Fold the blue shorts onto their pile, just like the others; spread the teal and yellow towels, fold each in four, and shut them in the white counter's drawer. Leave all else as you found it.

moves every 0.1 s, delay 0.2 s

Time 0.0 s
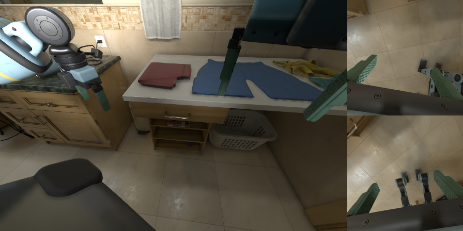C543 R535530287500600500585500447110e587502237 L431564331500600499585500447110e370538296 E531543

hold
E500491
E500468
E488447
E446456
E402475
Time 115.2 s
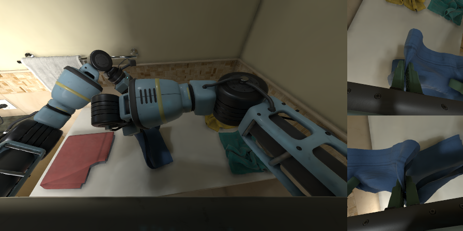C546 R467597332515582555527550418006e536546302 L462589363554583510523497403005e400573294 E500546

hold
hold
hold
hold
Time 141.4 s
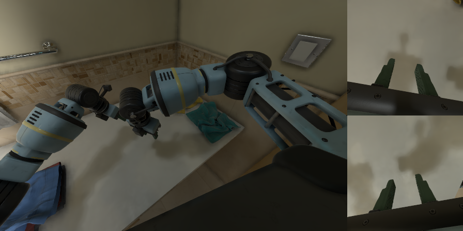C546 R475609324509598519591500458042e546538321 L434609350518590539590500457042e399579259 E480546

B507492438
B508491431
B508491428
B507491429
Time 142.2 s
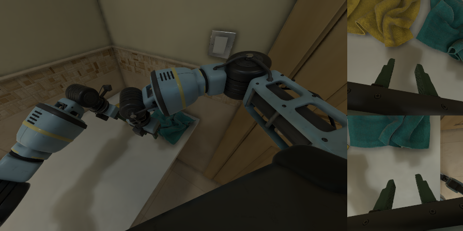C546 R475609323509598519591500458042e545538321 L434609349518591538590500457042e399579258 E480546

B503497475
B502499489
hold
hold
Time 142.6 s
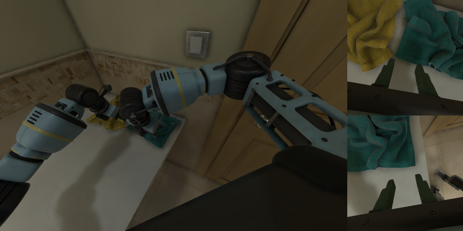C546 R475609323508598519591500458042e545538320 L434609349518591538590500457042e399579258 E480546

hold
hold
hold
hold
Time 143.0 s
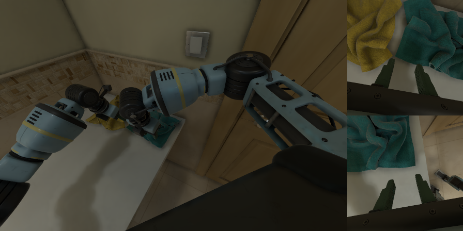C546 R475609323509598519591500458042e545538321 L434609349518591538590500457042e399579258 E480546

E501500
E516500
E543500
E568500
E575500
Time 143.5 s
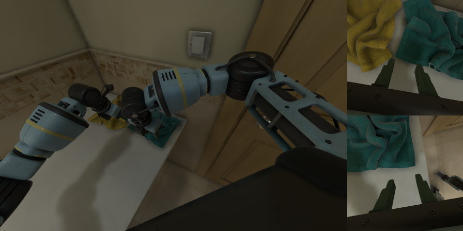C546 R481609325510598518588500452042e551538318 L441609353520591537588500452042e401579264 E484546

E560500
hold
hold
hold
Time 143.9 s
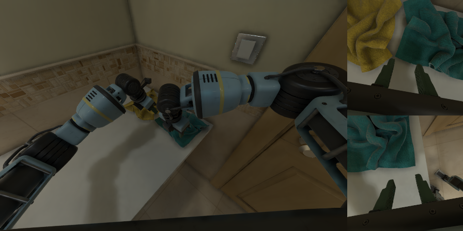C546 R508609326514598515572500430042e573538300 L477609364530591530571500430042e414579290 E499546

hold
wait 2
R500501500 L500501500
R503505502 L503505502
R505511505 L505510505
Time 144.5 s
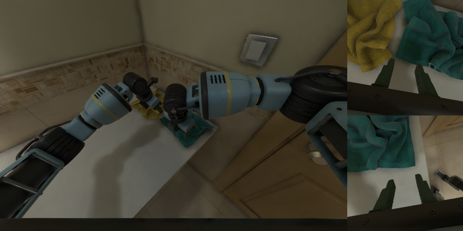C546 R509609326515598515570500429042e574538299 L479609365530591530570500429042e415579291 E500546

R508517507 L508516507
R509522508500501500500 L510521508
R509524508 L509524507
R507525506 L508524506
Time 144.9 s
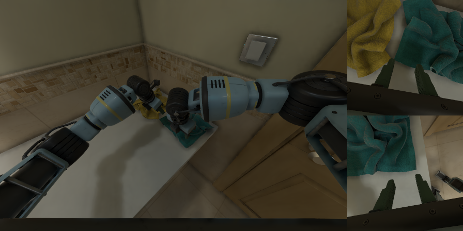C546 R512616329515598515570500429042e575542299 L482615368530591530570500429042e420580291 E500546

R505525504 L505525505
R503525502 L504524503
R501526501 L503526502
R501526501 L502526502500501500500
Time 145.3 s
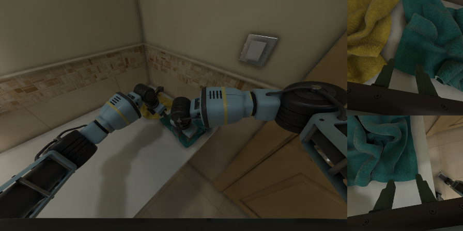C546 R515627331515598515570500429042e576548299 L485626370530591530570500429042e424583291 E500546

R501520501 L501521501
R500514500 L500515500
R500508500
L500502500
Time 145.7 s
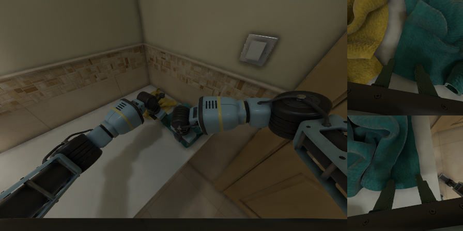C546 R515636331515598515570500429042e574554299 L486635370531591529569500428042e427586290 E500546

L500500500
hold
hold
R500501500 L500501501
R500502500 L501502501
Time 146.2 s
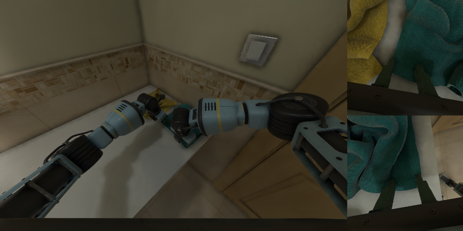C546 R515637331515598515570500429042e574554299 L486636370531591530570500428042e427586289 E500546

R500502500 L501502501
R500502501 L501502501
R500503501 L501503500
R500503500
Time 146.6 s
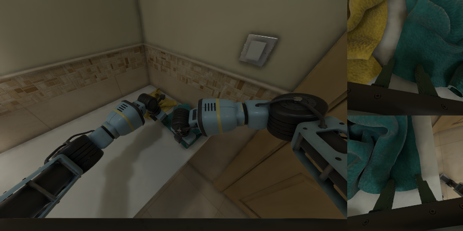C546 R515637331515598515570500429042e574555299 L486637371531590530570500428042e428586290 E500546

R501503500
hold
L500503500
hold
hold
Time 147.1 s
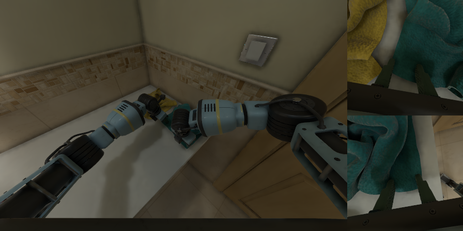C546 R515638331515598515570500429041e574555299 L486637371531590530570500428042e428587290 E500546

R501503501 L500504501
hold
L500503500
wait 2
R501502500500501500493 L500503500500500501492
L500504500
hold
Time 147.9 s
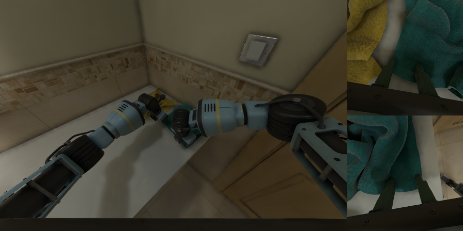C546 R515638331515598515570500428035e574555299 L486637371531590530569500428034e428586290 E500546

R500503501
R500503501500500500494 L499504500499499500495
hold
hold
hold
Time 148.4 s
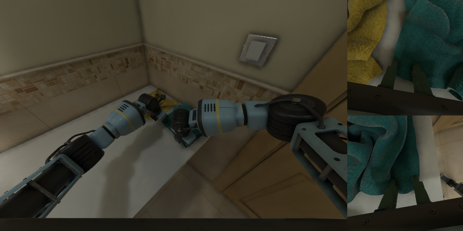C546 R515638331515598515569500428029e574555299 L486637371530591530570500428029e428586290 E500546

R501503500500500500493 L500504501500500500493
hold
L499504500
hold
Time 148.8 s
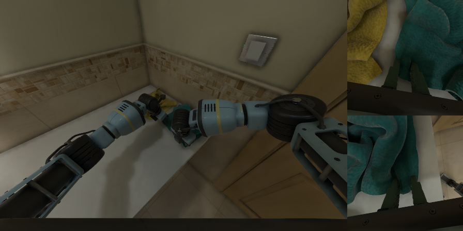C546 R515638331515598515569501428022e574555299 L487637371531590530570500428022e429586290 E500546

R500502501499500500495 L499504500500500501494
R500503501
L499504500499500500500
hold
R501503500500500500493 L499504500499500500494
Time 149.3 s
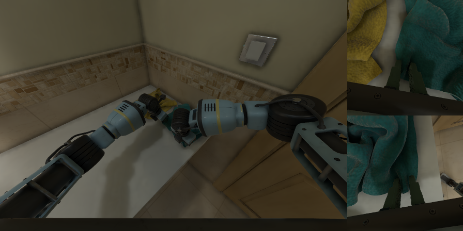C546 R515638332515598514569500428017e574555299 L487637371530590530570500428017e429586290 E500546

hold
L499505500500500501500
hold
R500503500500500499496 L499504500500500501495
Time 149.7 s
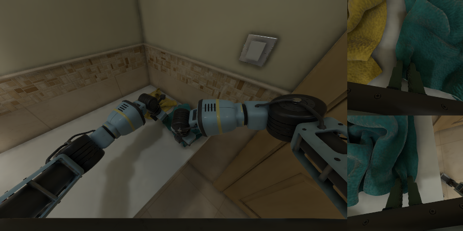C546 R515638332514598515570500428011e574555299 L487637371531590530570500428012e429586290 E500546

hold
hold
hold
hold
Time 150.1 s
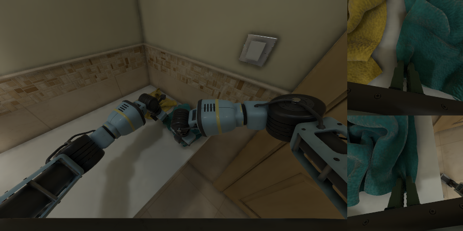C546 R515638332515598515570500428007e574555299 L487637371530590530570501428007e429586290 E500546

hold
hold
L499505500
hold
hold
hold
hold
hold
L499504499
hold
L499505500
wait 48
R500497499 L498499499
R500491499 L497492498
R498483498 L497484498
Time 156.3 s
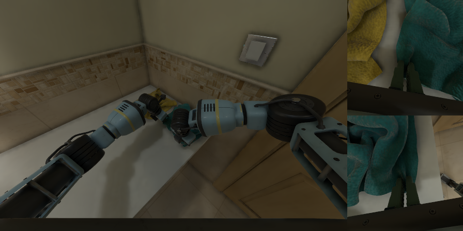C546 R515638331515598515570500428006e574555299 L487636371530591530570500428006e428586290 E500546

R496477496 L497477497
R495476495 L495475496
R495476495 L493477496
R494478494 L491478496
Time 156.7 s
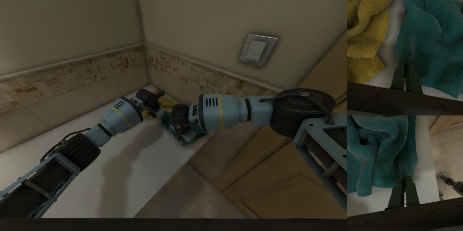C546 R514629330515598515570500428006e575550299 L485627369530591530570501428006e424584290 E500546

R492478492 L489478495
R490479490 L487479495
R490480490 L486480495
R491485491 L487485496499500499500
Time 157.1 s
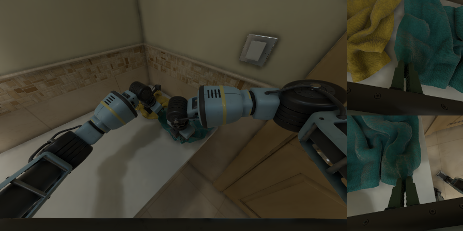C546 R510619326515598515570500428006e574545300 L480618367530591530570501428006e419582290 E500546

R494490494 L490490497
R497495497 L495495498500500500500
hold
hold
